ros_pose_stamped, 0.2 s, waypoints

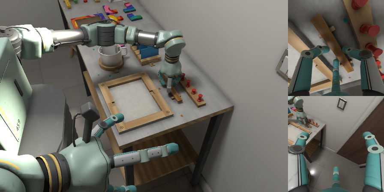R 405 -254 396, 79 39 -48, 36 -92 -16, 142, tips 0 -82 147, 71 41 147, -71 41 147. L 621 287 28, 0 0 -100, 97 24 0, 40, tips 0 27 147, 24 -14 146, -24 -14 146. Base. Camera 377 -488 790, 11 69 -72, 99 -16 1
right_pose: {position: {x: 0.4050, y: -0.2539, z: 0.3956}, orientation: {x: -0.851, y: -0.117, z: -0.486, w: 0.162}}
right_gripper: {position: 0.1421}
right_thumb: {thumb_x: 0.0000, thumb_y: -0.0818, thumb_z: 0.1467}
right_index: {index_x: 0.0707, index_y: 0.0408, index_z: 0.1467}
right_middle: {middle_x: -0.0707, middle_y: 0.0408, middle_z: 0.1467}
left_pose: {position: {x: 0.6214, y: 0.2875, z: 0.0284}, orientation: {x: -0.615, y: -0.789, z: -0.002, w: 0.001}}
left_gripper: {position: 0.0395}
left_thumb: {thumb_x: 0.0000, thumb_y: 0.0272, thumb_z: 0.1466}
left_index: {index_x: 0.0243, index_y: -0.0140, index_z: 0.1463}
left_middle: {middle_x: -0.0243, middle_y: -0.0140, middle_z: 0.1463}
base: {forward: 0.0000, left: 0.0000, turn_left: 0.000}

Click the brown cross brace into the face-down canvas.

right_pose: {position: {x: 0.4049, y: -0.2537, z: 0.3957}, orientation: {x: -0.851, y: -0.117, z: -0.485, w: 0.162}}
left_pose: {position: {x: 0.6219, y: 0.2877, z: 0.0206}, orientation: {x: -0.615, y: -0.789, z: -0.002, w: 0.000}}
left_gripper: {position: 0.0317}
left_thumb: {thumb_x: 0.0000, thumb_y: 0.0237, thumb_z: 0.1466}
left_index: {index_x: 0.0203, index_y: -0.0120, index_z: 0.1463}
left_middle: {middle_x: -0.0203, middle_y: -0.0120, middle_z: 0.1463}
base: {forward: 0.0000, left: 0.0001, turn_left: 0.000}
